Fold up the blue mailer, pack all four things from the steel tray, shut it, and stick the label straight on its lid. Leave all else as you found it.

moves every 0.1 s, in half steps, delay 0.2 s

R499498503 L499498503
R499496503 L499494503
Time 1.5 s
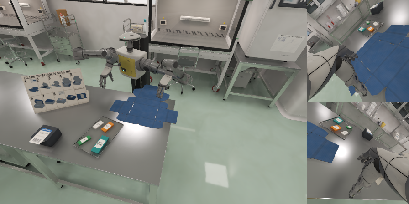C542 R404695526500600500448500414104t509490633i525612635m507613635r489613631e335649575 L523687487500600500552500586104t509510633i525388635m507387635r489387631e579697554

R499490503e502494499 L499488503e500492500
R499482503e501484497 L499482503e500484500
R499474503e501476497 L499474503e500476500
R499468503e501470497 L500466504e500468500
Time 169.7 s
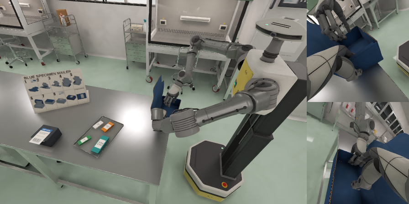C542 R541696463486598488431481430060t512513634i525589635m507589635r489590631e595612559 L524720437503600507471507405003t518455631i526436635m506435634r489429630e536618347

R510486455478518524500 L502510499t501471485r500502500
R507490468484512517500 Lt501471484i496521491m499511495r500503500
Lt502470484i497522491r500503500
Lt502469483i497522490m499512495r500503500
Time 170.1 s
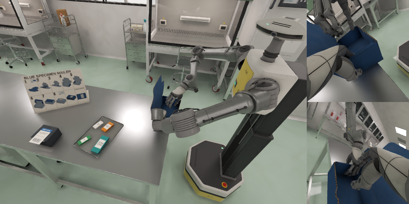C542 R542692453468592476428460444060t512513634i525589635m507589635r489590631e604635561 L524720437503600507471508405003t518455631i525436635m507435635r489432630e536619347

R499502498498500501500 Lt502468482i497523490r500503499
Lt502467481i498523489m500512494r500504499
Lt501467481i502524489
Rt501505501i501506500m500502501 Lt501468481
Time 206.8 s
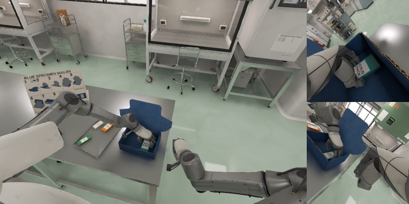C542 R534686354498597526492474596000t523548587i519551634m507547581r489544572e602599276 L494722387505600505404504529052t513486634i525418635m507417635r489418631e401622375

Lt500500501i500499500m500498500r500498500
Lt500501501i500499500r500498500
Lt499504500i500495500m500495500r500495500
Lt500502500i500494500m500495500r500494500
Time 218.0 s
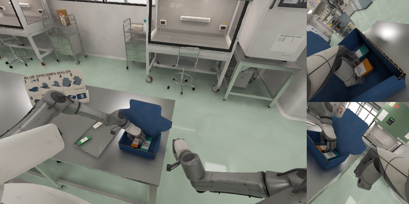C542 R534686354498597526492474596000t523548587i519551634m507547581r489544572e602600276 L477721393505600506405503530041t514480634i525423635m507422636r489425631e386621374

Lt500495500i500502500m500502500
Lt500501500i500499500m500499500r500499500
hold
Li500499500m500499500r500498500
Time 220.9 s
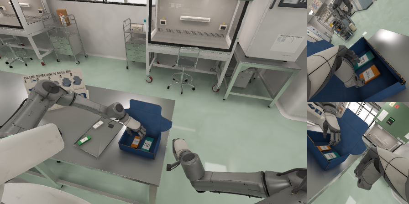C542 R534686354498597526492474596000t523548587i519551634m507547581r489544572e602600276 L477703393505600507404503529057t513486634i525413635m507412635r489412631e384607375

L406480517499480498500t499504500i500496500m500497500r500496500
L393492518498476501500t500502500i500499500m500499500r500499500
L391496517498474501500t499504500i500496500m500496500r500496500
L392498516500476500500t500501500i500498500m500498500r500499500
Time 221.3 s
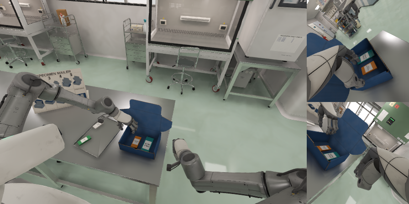C542 R534686354498597526491474596000t523548587i519551634m507547581r489544572e602600276 L461694396505600507402504517063t512489634i525409635m507409635r489408631e371597372

L392498516500476500500t499504500i500495500m500495500r500495500
L396496519500474500500t500502500i500498500m500498500r500498500
L413498526498470501500t499505500i500496500m500496500r500496500
L432502535498466501500t500502500i500498500m500498500r500498500
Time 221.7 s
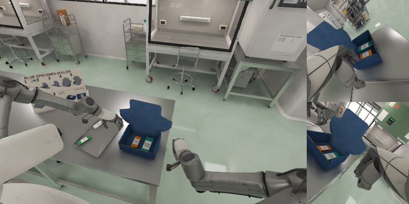C542 R534686354498597526491474596000t523548587i519551634m507547581r489544572e602600276 L437694400504600508400504498071t512492634i525405635m507405635r489405631e352595364

L447506541501464502500t499505500i500496500m500495500r500495500
L454506542501462502500t500502500i500498500m500498500r500498500
L454504542500462500500t499505499i500495500m500495500r500495500
L454504542502462499500t500502500i500497500m500498500r500498500
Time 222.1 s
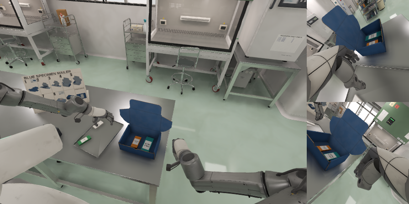C542 R533686354498597526491474596000t523548587i519551634m507547581r489544572e602600276 L423695408502600507404504472079t511497634i525402635m507401635r489401631e342594358

L454504542503462501500t499504500i499496500m500496500r500496500
L455504544501462502500t500501500i500499500m500499500r500499500
L456504543501462502500t499503500i500497500m500496500r500496500
L456504543501462502500m500498500r500498500
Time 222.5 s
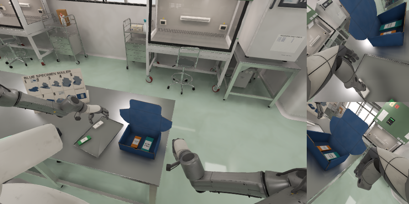C542 R533686354498597526491474596000t523548587i519551634m507547581r489544572e602600276 L412696418499600508416504445087t510501634i525397636m507397635r489397631e340593356

L457504541503464501500t499503500i500497500m500497500r500497500
L464506535503468501500
L479510521501482502500t500501500
L494512505500494500500
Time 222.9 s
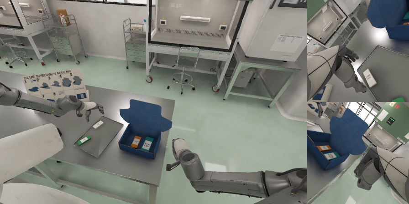C542 R534686354498597526491474596000t523548587i519551634m507547581r489544572e602600276 L402698428497600507435503424093t510504634i525394636m507394635r489394631e341592356

L499508498
hold
hold
hold
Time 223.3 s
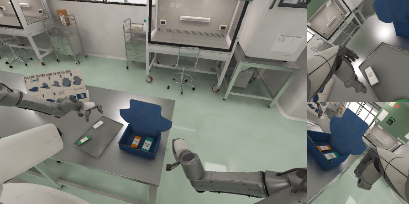C542 R533686354498597526491474596000t523548587i519551634m507547581r489544572e602600276 L400700430497600507439503421095t510504634i525393636m507394635r489393631e342593357

hold
hold
L504498498
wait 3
L501536497
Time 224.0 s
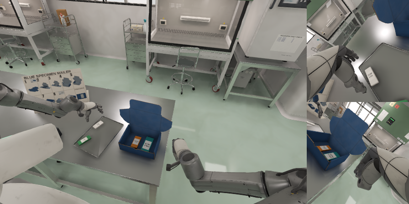C542 R533686354498597526491474596000t523548587i519551634m507547581r489544572e602600276 L401700430497600507439503421095t510504634i525393636m507394635r489393631e342594357

L503572496
L503580496
L501568497
L500556496
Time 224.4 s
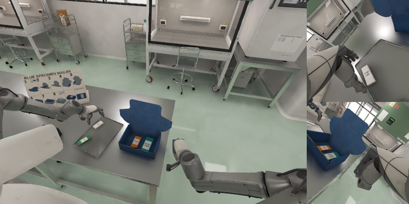C542 R534686354498597526492474596000t523548587i519551634m507547581r489544572e602600276 L401710430497600506439503421095t510504634i525393636m507394635r489393631e342601358

L498544496
L500524496
hold
hold
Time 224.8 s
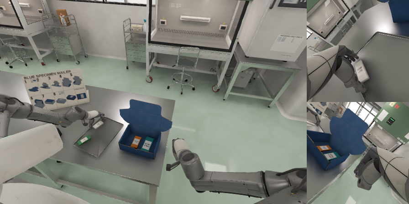C542 R533686354498597526491474596000t523548587i519551634m507547581r489544572e602600276 L401722430497600506439503421095t510504634i525393636m507394635r489393631e342614358

hold
Lt500499500i500501500m500502500r500502500
Lt501496500i500505500m500505500r500505500
Lm500505500
Lt501496500i500504500m500505500r500505500
Lt501496500i500504500m500505500r500505500
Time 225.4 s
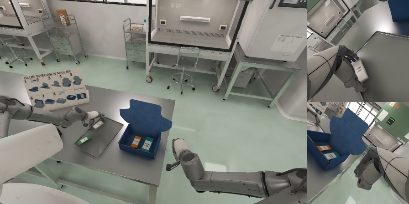C542 R533686354498597526491474596000t523548587i519551634m507547581r489544572e602600276 L401722429497600507439503421088t510502634i525397636m507397635r489397631e342615358

Lt501496500i500504500m500505500r500505500
Lt501496500i500504500m500505500r500505500
Lt501496500i500504500m500505500r500505500
Lt501495500i500504500m500505500r500505500
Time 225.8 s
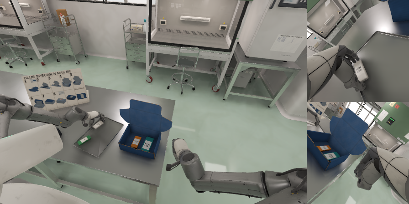C542 R533686354498597526491474596000t523548587i519551634m507547581r489544572e602600276 L401722429497600507439503421078t511497634i525402636m507403635r489403631e342615358

Lt501495500i500504500m500505500r500505500
Lt500501500i500505500m500499500r500505500
Lt500499500i499500500m499500500
Lt500491500i500502500m500502500
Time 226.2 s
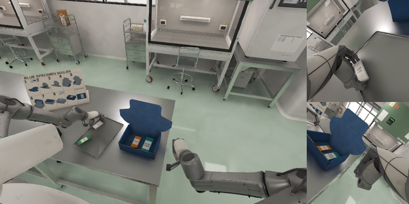C542 R533686354498597526491474596000t523548587i519551634m507547581r489544572e602600276 L401722429497600507439503421072t511495634i525406636m507407635r489409631e342615358

Lt501483500i500506500m500505500
Lt501480500i500509500m500506500
L500494500t501482499
L502476499t501482499i499511500m500508499r500501500
L501452497t501482499
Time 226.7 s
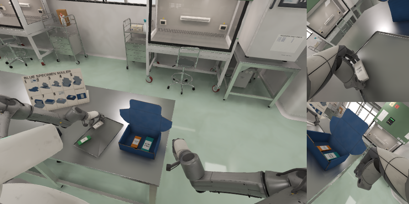C542 R533686354498597526491474596000t523548587i519551634m507547581r489544572e602600276 L401722429497600507439503421070t511493634i525407636m507406636r489412631e342615358

L498430496t501483499
L501418497t501482499
L501416497t501482499
L499420498t501482499
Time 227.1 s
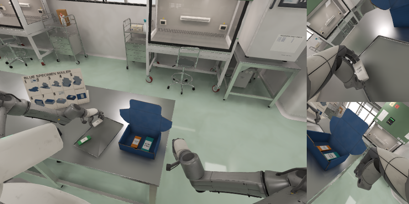C542 R533686354498597526491474596000t523548587i519551634m507547581r489544572e602600276 L401713430497600507439504421070t512493634i525407636m507406636r489412631e341606358

L499450498t501482499
L499482498t501482499
Lt501482499
Lt501482499
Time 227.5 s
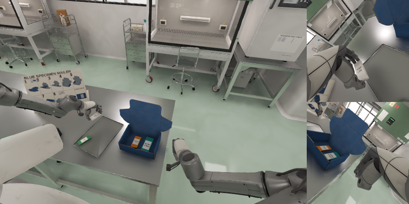C542 R534686354498597526491474596000t523548587i519551634m507547581r489544572e602600276 L401697429497600507439504421070t512493634i525407636m507406635r489412631e341592357

L504496494501504502500t501482499
L522494476501516502500t501482499
L539492457500528500500t501482499
L545492447500534500500t501482499
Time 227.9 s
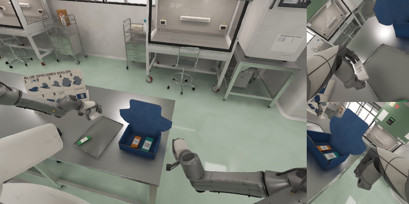C542 R533686354498597526491474596000t523548587i519551634m507547581r489544572e602600276 L402697429497600507438503422070t512493634i525407636m507406635r489412631e342591357

L545492447500536500500t501482499
L545494447499536498500t501482499
L547494446499536498500t501482499
L551494453499536498500t501482499
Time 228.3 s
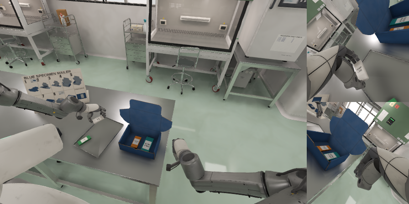C542 R533686354498597526491474596000t523548587i519551634m507547581r489544572e602600276 L411696419498600508421503438070t512493634i525407636m507406635r489412631e341591356

L555494458497536499500t501482499
L561496466498536501500t501482499e527514523
L567496472500536500500t501482499e535518527
L566498475500536500500t501482499
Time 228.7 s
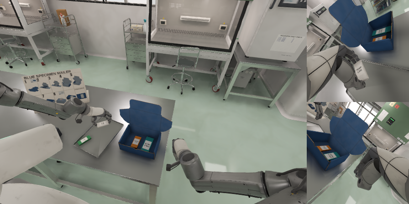C542 R533686354498597526491474596000t523548587i519551634m507547581r489544572e602600276 L422695409501600508408504462070t512493634i525407636m507406635r489412631e343592357

L569496473499536498500t500482499
L567494474499536498500t500482499
L567496474500534500500t500482499m499508499
L573496476500532500500t500482499
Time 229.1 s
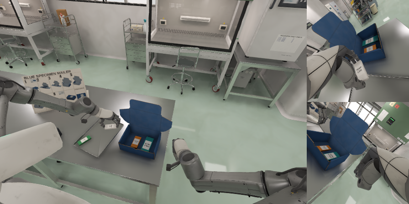C542 R534686354498597526492474596000t523548587i519551634m507547581r489544572e602599276 L437695404503600508401504489070t512493634i525407636m507406635r489412631e351594363

L579496475500528500500t500482499
L588498475500524500500t500482499
L595498476500520500500t500482499
L598500477500518500500t500482499
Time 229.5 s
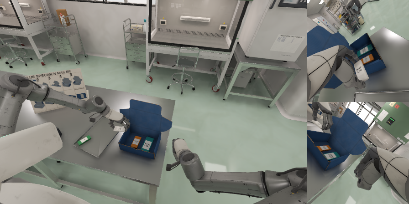C542 R534686354498597526492474596000t523548587i519551634m507547581r489544572e602599276 L453694398504600507401503513070t512493634i525407636m506406635r489412631e363596369

L591506476500516500500t500482499
L558536483499510498500t500482499
L525570492501504497500t500482499
L503580496t500482499
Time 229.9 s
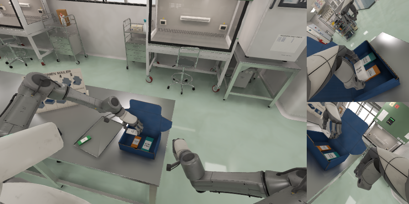C542 R534686354498597526492474596000t523548587i519551634m507547581r489544572e602599276 L474695394505600506404503528070t512493634i525407636m506406635r489412631e381598375

L495570498t500482499
L495556498t500482499
L497542499t500482499m500508499
L499524498t500482499
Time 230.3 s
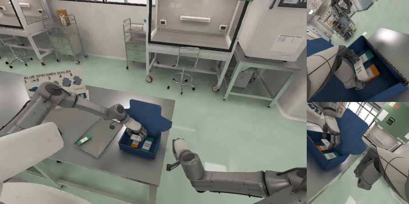C542 R534686354498597526491474596000t523548587i519551634m507547581r489544572e602599276 L478711393506600505405504530070t512493634i525407636m506406635r489412631e386612375

Lt500482499
Lt500482499
Lt500482499
Lt500482499
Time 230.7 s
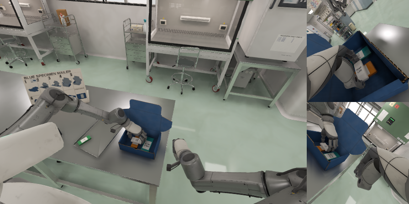C542 R534686354498597526492474596000t523548587i519551634m507547581r489544572e602599276 L478717393506600506404504529070t512493634i525407636m506406635r489412631e386618375

Lt500482499
L496498497t500482499
Lt500482499
Lt499482499
L497498499t499482499
Lt499482499
Lt499482499
Lt500491500i500505500m500504500
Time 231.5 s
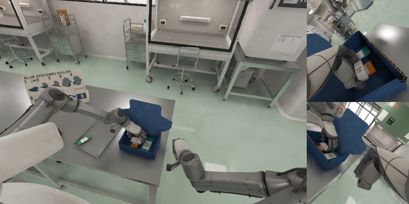C542 R534686354498597526492474596000t523548587i519551634m507547581r489544572e602599276 L477717393506600506404504529070t511493634i525407636m506406635r489412631e386617375

Lt500499500i500500501m500501500
Lt500501500i500499500m500499500r500499500
hold
Lt500501500i500499500m500499500r500498500
Li500499500m500499500r500498500
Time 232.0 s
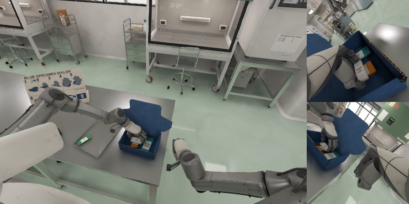C542 R534686354498597526492474596000t523548587i519551634m507547581r489544572e602599276 L477717393506600506404504529073t511495634i525405636m506405636r489412631e386617375

Lt499504500i500495500m500495500r500494500
Lt499505500m500494500r500491500
Lt499503500i500496500r500489500
hold
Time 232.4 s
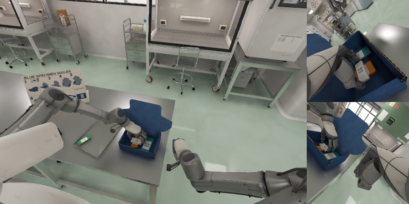C542 R534686354498597526492474596000t523548587i519551634m507547581r489544572e602599276 L477717393506600506404504529079t511497634i525402636m506402636r489407631e386617375

hold
hold
L498454496
L496410497
